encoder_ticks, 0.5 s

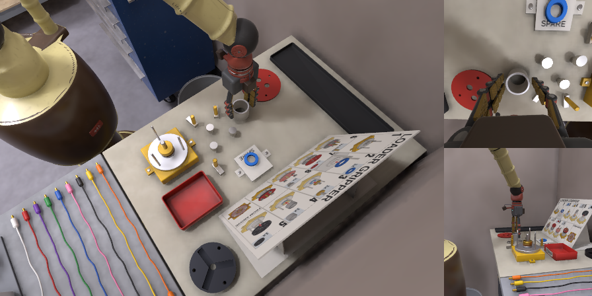R joints -22 32 29 74 0 45 45, 649 245 44, 1 0 -100, -40 -92 0, 67. Torso joints 255. Base. Camera 851 -189 784, -23 35 -91, 89 45 -5
1802,2412,2381,2885,2046,2554,2561,67,255,0,0,2048

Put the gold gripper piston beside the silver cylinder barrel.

1804,2381,2374,2900,2048,2576,2559,27,255,0,0,2048
